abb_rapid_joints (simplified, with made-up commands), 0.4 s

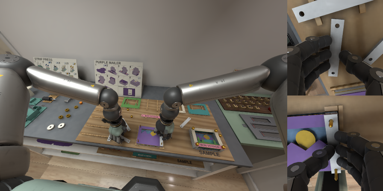R joints 107 20 -114 123 -66 4 -80, 400 -68 52, 1 0 -100, 0 -100 0, 0, tips 0 -10 145, 23 8 147, 0 8 147, -23 8 147. L joints 107 39 -120 133 -67 -3 -20, 372 173 34, -1 0 -100, 94 -35 -1, 10, tips 0 15 145, 23 -14 147, 0 -13 147, -23 -14 147. Torso joints 672. Base. Camera 137 10 604, 72 8 -69, 11 -99 0
T_ROB_R: MoveAbsJ [107.4,20.3,-114.3,122.8,-66.3,3.7,-79.9], v10, fine, tool0;
T_ROB_R: g_MoveTo 0.0;
T_ROB_R: Set_thumb [0.0,-9.6,145.3];
T_ROB_R: Set_index [23.0,8.2,147.0];
T_ROB_R: Set_middle [0.0,8.1,147.2];
T_ROB_R: Set_ring [-23.0,8.2,147.0];
T_ROB_L: MoveAbsJ [107.0,38.7,-119.7,133.1,-67.3,-2.5,-20.2], v10, fine, tool0;
T_ROB_L: g_MoveTo 10.3;
T_ROB_L: Set_thumb [0.0,14.9,144.6];
T_ROB_L: Set_index [23.0,-13.6,146.6];
T_ROB_L: Set_middle [0.0,-13.0,146.6];
T_ROB_L: Set_ring [-23.0,-13.7,146.6];
Set_torso [671.8];
Set_base [0.0,0.0,0.0];

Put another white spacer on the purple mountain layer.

T_ROB_R: MoveAbsJ [107.2,20.2,-114.5,123.0,-66.2,3.0,-79.6], v10, fine, tool0;
T_ROB_R: g_MoveTo 0.2;
T_ROB_R: Set_thumb [0.0,-0.6,141.3];
T_ROB_R: Set_index [23.0,4.1,145.3];
T_ROB_R: Set_middle [0.0,3.0,145.5];
T_ROB_R: Set_ring [-23.0,4.1,145.3];
T_ROB_L: MoveAbsJ [106.4,38.5,-119.9,132.8,-67.1,-3.1,-20.3], v10, fine, tool0;
T_ROB_L: g_MoveTo 9.2;
T_ROB_L: Set_thumb [0.0,14.9,144.9];
T_ROB_L: Set_index [23.0,-13.3,146.1];
T_ROB_L: Set_middle [0.0,-13.0,146.3];
T_ROB_L: Set_ring [-23.0,-13.3,146.1];
Set_base [0.1,0.0,0.0];
